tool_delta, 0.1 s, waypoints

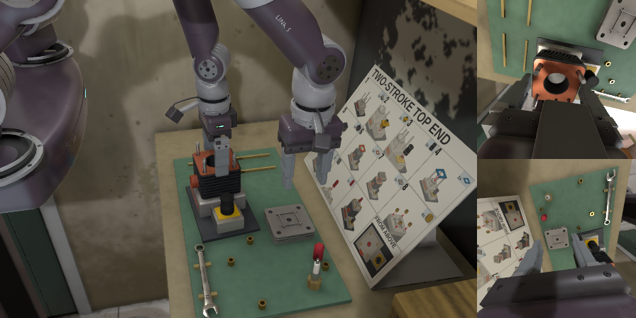R 119 458 585, 0 100 0, -98 0 -21, 55. L -50 534 757, 0 100 0, 30 0 -95, 94. Base. Camera 677, 0 58 81, 100 0 0

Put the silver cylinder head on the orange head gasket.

R489499507 L499499479500499499500 B500500500
